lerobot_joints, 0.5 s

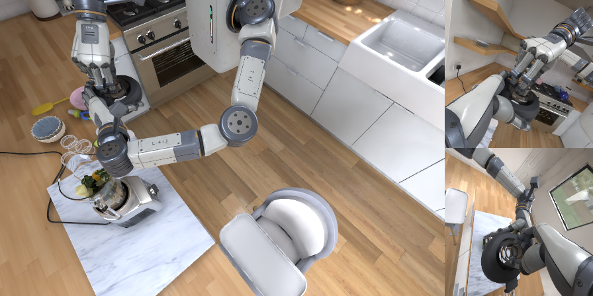R joints 102 33 -83 114 -100 67 -151, 412 23 1418, 12 -5 -99, 57 82 2, 28, tips 16 24 124, 25 69 125, 6 67 125, -10 43 56, -22 42 51. L joints 63 38 -65 70 -32 80 156, 403 41 1378, -74 -54 -40, -49 84 -23, 96, tips 11 0 125, 21 -129 107, 2 -129 114, -17 -121 112, -31 -125 83. Torso joints 921. Camera 478 535 1825, -34 -38 -86, -77 64 1
{"right_j1.pos": 101.7, "right_j2.pos": 32.7, "right_j3.pos": -83.5, "right_j4.pos": 114.4, "right_j5.pos": -99.9, "right_j6.pos": 66.7, "right_j7.pos": -151.1, "right_grip.pos": 30, "right_thumb_x.pos": 15.9, "right_thumb_y.pos": 24.2, "right_thumb_z.pos": 124.3, "right_index_x.pos": 24.6, "right_index_y.pos": 68.5, "right_index_z.pos": 125.4, "right_middle_x.pos": 6.3, "right_middle_y.pos": 66.7, "right_middle_z.pos": 124.7, "right_ring_x.pos": -9.9, "right_ring_y.pos": 43.0, "right_ring_z.pos": 56.1, "right_little_x.pos": -21.8, "right_little_y.pos": 41.8, "right_little_z.pos": 50.7, "left_j1.pos": 63.3, "left_j2.pos": 38.2, "left_j3.pos": -65.4, "left_j4.pos": 70.0, "left_j5.pos": -32.3, "left_j6.pos": 80.1, "left_j7.pos": 155.9, "left_grip.pos": 100, "left_thumb_x.pos": 10.7, "left_thumb_y.pos": 0.3, "left_thumb_z.pos": 124.7, "left_index_x.pos": 21.1, "left_index_y.pos": -129.4, "left_index_z.pos": 106.9, "left_middle_x.pos": 2.1, "left_middle_y.pos": -129.1, "left_middle_z.pos": 114.4, "left_ring_x.pos": -17.4, "left_ring_y.pos": -121.5, "left_ring_z.pos": 111.7, "left_little_x.pos": -30.9, "left_little_y.pos": -125.2, "left_little_z.pos": 83.2, "t1.pos": 921.2}

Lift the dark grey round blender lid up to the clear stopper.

{"right_j1.pos": 101.2, "right_j2.pos": 32.8, "right_j3.pos": -83.9, "right_j4.pos": 114.8, "right_j5.pos": -100.8, "right_j6.pos": 66.3, "right_j7.pos": -150.8, "right_grip.pos": 14, "right_thumb_x.pos": 19.6, "right_thumb_y.pos": 56.3, "right_thumb_z.pos": 112.3, "right_index_x.pos": 21.6, "right_index_y.pos": 49.5, "right_index_z.pos": 119.4, "right_middle_x.pos": 5.5, "right_middle_y.pos": 52.8, "right_middle_z.pos": 119.7, "right_ring_x.pos": -10.0, "right_ring_y.pos": 43.2, "right_ring_z.pos": 56.0, "right_little_x.pos": -21.2, "right_little_y.pos": 41.0, "right_little_z.pos": 51.4, "left_j1.pos": 63.3, "left_j2.pos": 38.3, "left_j3.pos": -65.4, "left_j4.pos": 70.0, "left_j5.pos": -32.3, "left_j6.pos": 80.1, "left_j7.pos": 155.9, "left_grip.pos": 100, "left_thumb_x.pos": 9.1, "left_thumb_y.pos": -19.1, "left_thumb_z.pos": 126.9, "left_index_x.pos": 21.0, "left_index_y.pos": -129.8, "left_index_z.pos": 107.5, "left_middle_x.pos": 3.9, "left_middle_y.pos": -119.0, "left_middle_z.pos": 118.6, "left_ring_x.pos": -15.2, "left_ring_y.pos": -104.1, "left_ring_z.pos": 117.7, "left_little_x.pos": -30.5, "left_little_y.pos": -125.5, "left_little_z.pos": 83.1, "t1.pos": 921.3}
